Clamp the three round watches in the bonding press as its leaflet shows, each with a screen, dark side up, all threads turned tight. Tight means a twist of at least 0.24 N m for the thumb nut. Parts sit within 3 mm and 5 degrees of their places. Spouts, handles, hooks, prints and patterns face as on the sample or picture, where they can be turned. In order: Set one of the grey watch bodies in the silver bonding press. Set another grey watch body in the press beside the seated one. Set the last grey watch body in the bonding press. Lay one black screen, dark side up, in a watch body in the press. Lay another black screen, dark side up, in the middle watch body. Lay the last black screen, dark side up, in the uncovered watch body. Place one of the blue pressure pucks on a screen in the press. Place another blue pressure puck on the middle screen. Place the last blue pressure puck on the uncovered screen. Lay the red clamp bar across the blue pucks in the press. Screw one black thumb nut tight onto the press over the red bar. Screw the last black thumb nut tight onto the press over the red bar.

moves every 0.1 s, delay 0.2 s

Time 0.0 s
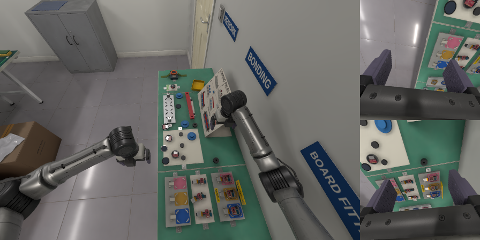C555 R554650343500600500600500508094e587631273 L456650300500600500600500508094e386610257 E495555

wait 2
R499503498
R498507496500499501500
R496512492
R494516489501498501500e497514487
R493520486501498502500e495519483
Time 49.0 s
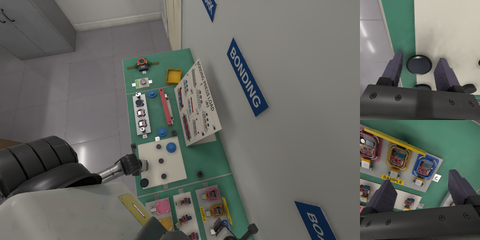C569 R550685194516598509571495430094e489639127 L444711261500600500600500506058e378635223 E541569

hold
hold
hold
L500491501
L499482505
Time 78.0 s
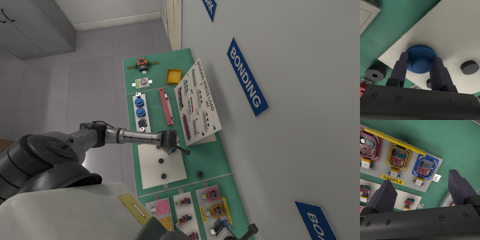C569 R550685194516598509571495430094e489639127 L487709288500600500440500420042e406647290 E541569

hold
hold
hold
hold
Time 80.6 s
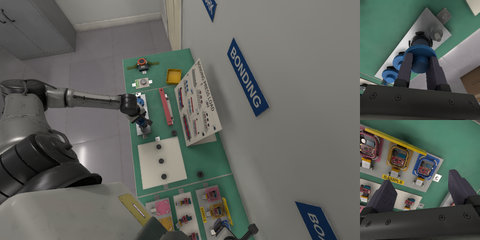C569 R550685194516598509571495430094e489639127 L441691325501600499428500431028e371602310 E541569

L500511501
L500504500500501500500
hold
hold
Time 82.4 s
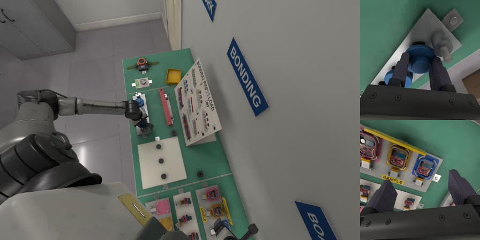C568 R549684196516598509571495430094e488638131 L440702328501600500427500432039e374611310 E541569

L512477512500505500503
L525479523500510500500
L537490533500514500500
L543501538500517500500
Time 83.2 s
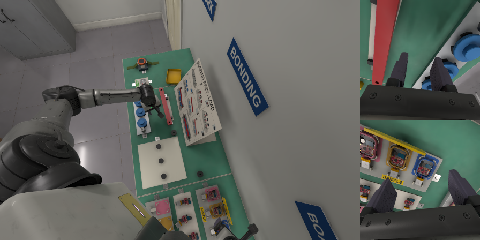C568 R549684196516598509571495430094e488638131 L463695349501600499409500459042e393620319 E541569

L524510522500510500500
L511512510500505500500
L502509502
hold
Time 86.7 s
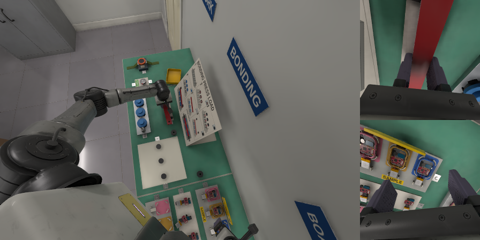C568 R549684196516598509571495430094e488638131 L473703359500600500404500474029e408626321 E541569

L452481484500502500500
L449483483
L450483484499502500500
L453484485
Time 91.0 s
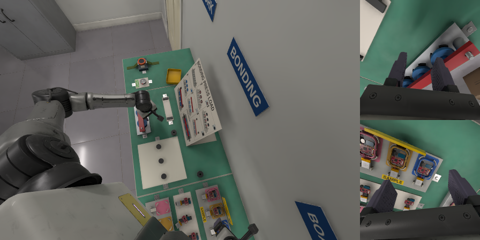C568 R549684196516598509571495430094e488638131 L458693332500600499436499423046e386621312 E541569

L545503472500462500500
L544504473500463500500
L541508475500466500500
L535512479500471500500
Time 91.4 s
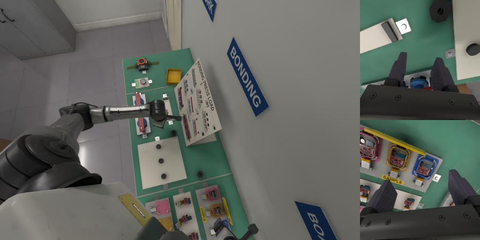C568 R549684196516598509571495430094e488638131 L475694322500600500478500403046e396634306 E541569

L521515487500482500500
L508516495
L500511500501499500500
hold
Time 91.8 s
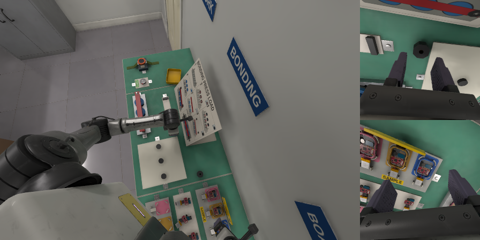C568 R549684196516598509571495430094e488638131 L489698314500600500518500402046e409645297 E541569

hold
hold
hold
hold
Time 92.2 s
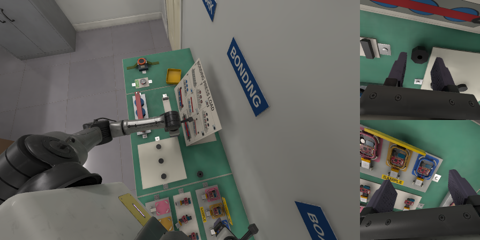C568 R549684196516598509571495430094e488638131 L489701314500600500519501402046e410646296 E541569

L500506500
L499511500
L499514499
L500513500
L500511500
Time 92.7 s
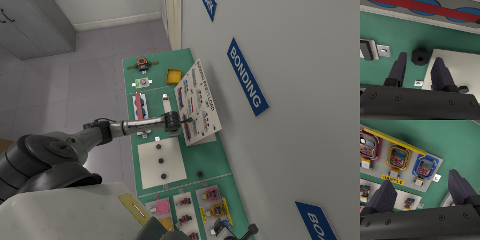C568 R549684196516598509571495430094e488638131 L489704314500600500519500402046e410646295 E541569

L500509500
L500506500
hold
hold
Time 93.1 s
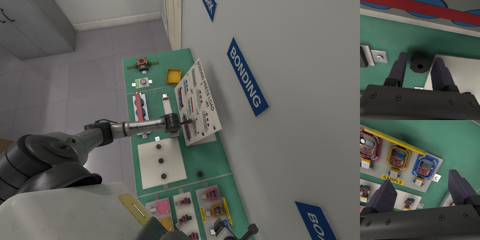C568 R549684196516598509571495430094e488638131 L489708314500600500519501402046e411647294 E541569

L500500500500499500484
hold
hold
hold
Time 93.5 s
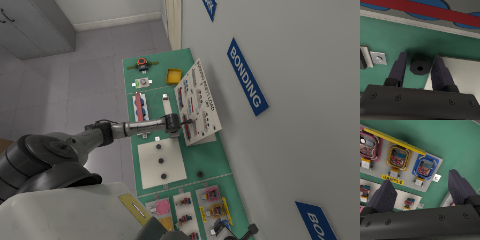C568 R549684196516598509571495430094e488638131 L489709314500600500520500402046e411647294 E541569

hold
hold
hold
hold
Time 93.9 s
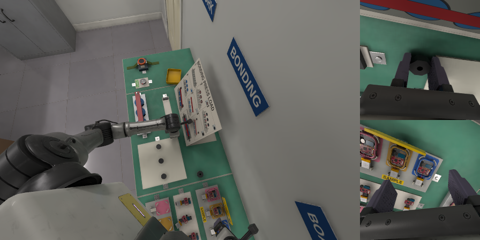C568 R549684196516598509571495430094e488638131 L489709314500600500520500402033e411647294 E541569

L499490501500500500496
L496480504500497500500
L485477516500485499500
L471480529499473500500e479494497
L462484539499465500500
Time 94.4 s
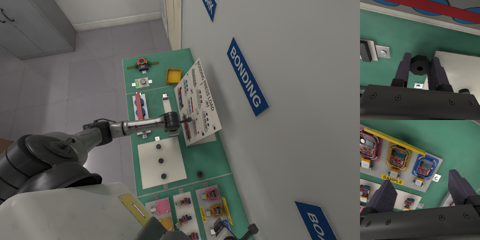C568 R549684196516598509571495430094e488638131 L487703316500600500528500404033e408646295 E541569

L460488542500462500500
L459489543500461500500
L458489542500461501500
L459489543500461501500
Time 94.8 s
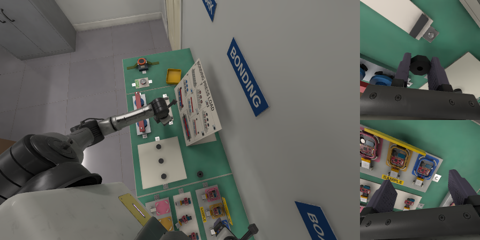C569 R550685194516598509571495430094e489639127 L471698330501600499573499432033e400644290 E541569

L459489543500460500500
L459489543501461500500
L459489542501461501500
L459489542500461501500
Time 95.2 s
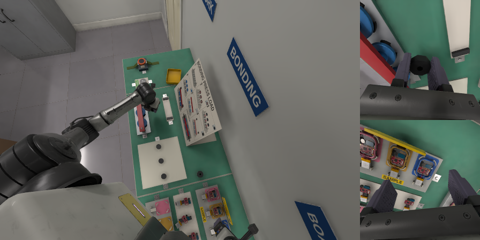C568 R549684196516598509571495430094e488638131 L455693349501600499597499476033e396641293 E541569

L460489542500461500500
L461489541500463500500
L465491537500466500500
L476499526501477501500
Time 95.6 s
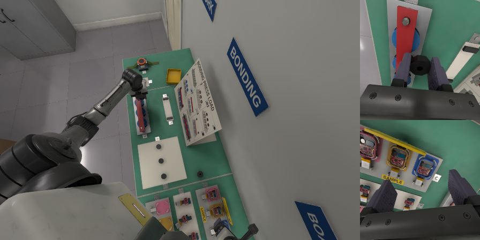C568 R549684196516598509571495430094e488638131 L438688366501600499595499532033e395640296 E541569

L488507513501488501500
L496508504
L499504501500499500500
hold
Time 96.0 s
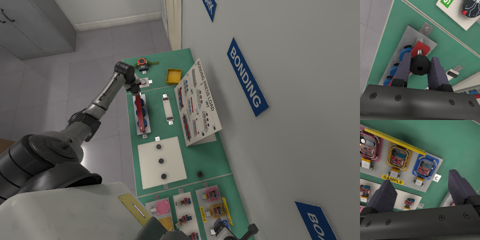C569 R550685193516598509571495430094e489639127 L429690372501600500581500558033e399640296 E541569

hold
hold
L501502500
L501504500
L501505500
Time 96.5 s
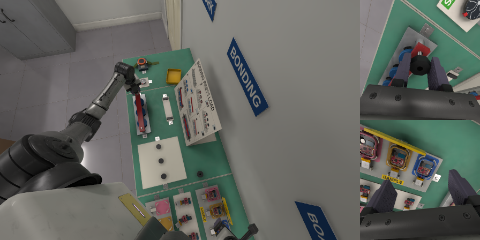C568 R549684196516598509571495430094e488638131 L429689376501600500581500558033e399639300 E541569

L500505500
L500505500
L500505500
L500505499
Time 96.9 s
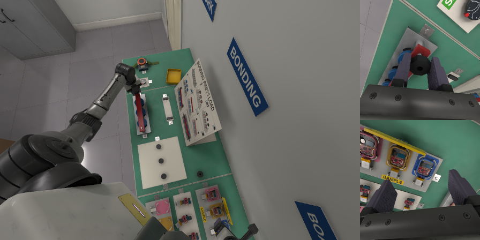C568 R549684196516598509571495430094e488638131 L429691376501600500581500558033e399640300 E541569

L500505500
hold
hold
L500502500500512500504
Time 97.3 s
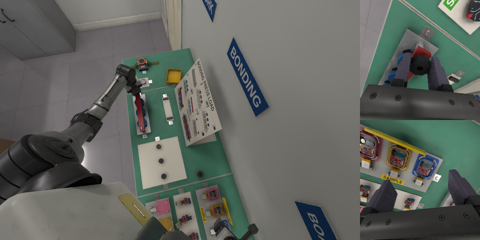C569 R550685194516598509571495430094e489639127 L429694372500600500581500558033e400641296 E541569

L501502500500525500500
L500502500501539500500
L500502500501548499500
L500502500500553499500
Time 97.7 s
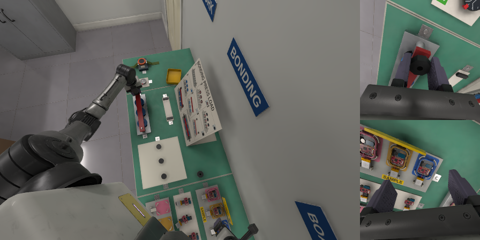C569 R550685194516598509571495430094e489639127 L429694372500600500592500538032e399640297 E541569

L501502500501554499500
L501501500501554499500
L501501500500554500500
L500501500500554500500
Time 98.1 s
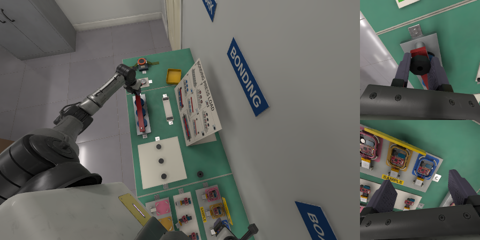C569 R550685194516598509571495430094e489639127 L429694372500600500594500465032e392634301 E541569

L500501500501554499500
L500501500501554499500
L500501500500554500500
L500501500500553500500
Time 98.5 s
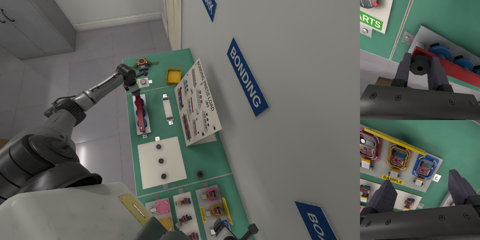C568 R549684196516598509571495430094e488638131 L429693376501600500533500405032e386624309 E541569

L500501500501553500500
L500501500501553500500
L500501500500554500500
L500501500500554499500
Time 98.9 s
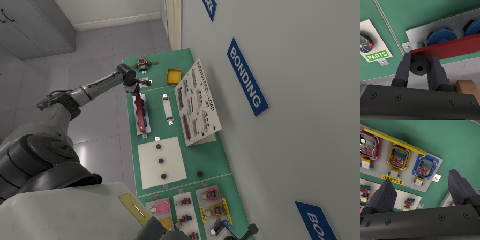C569 R550685194516598509571495430094e489639127 L429694372500600500458500409032e385620310 E541569

L500501500501554499500
L500501500501553499500
L500501500501553499500
L501501500501553499500
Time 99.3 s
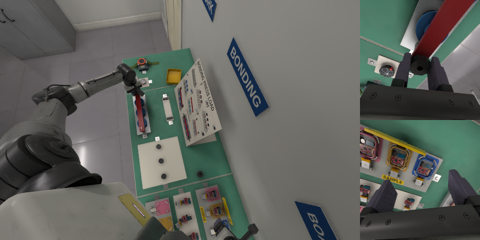C569 R550685194516598509571495430094e489639127 L429694372500600499410500456032e384617312 E541569

L501501500500551499514
L501501500500539499500
L500501500501524499500
L500501500500511499500
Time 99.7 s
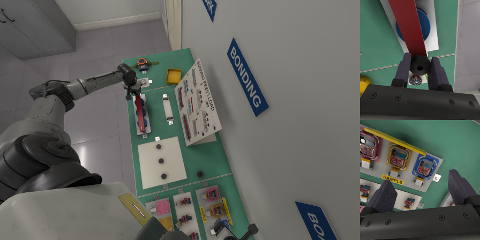C568 R549684196516598509571495430094e488638131 L429693375500600499404500527032e383612318 E541569

L500501500500504499500
hold
hold
hold
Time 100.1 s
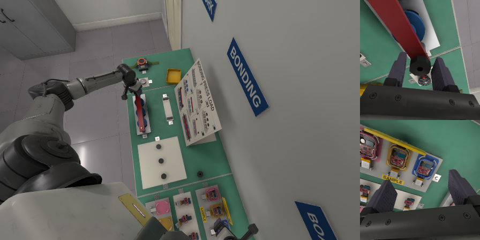C568 R549684196516598509571495430094e488638131 L429693375501600500409501542046e383611318 E541569

hold
L500500500500487500500
L500500500500474500500
L501500500500460500500e502509494
L501500500500451500500
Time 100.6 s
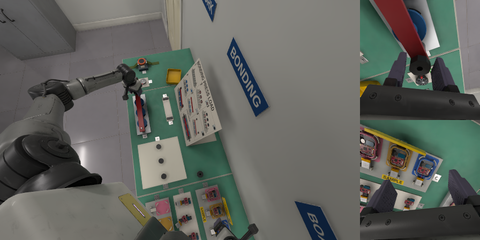C568 R549684196516598509571495430094e488638131 L429693376501600500405501530046e383611318 E541569

L500500500499446500500
L500500500499445500500
L500500500500445500500
L500501500500445500500
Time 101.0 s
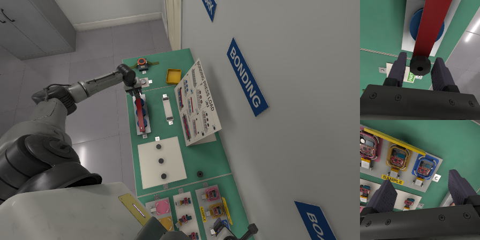C569 R550685194516598509571495430094e489639128 L429695372501600500412501452046e384617312 E541569

L500501500500445500500
L500500500499444500500
L500500500499445500500
L500500500499445501500
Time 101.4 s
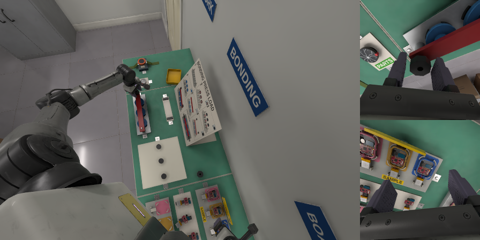C569 R550685194516598509571495430094e489639127 L429695372501600500463501407046e385620310 E541569

L500500500500445501500
L500500500500445500500e507517489
L500500500500445500500
L501501499499444500500
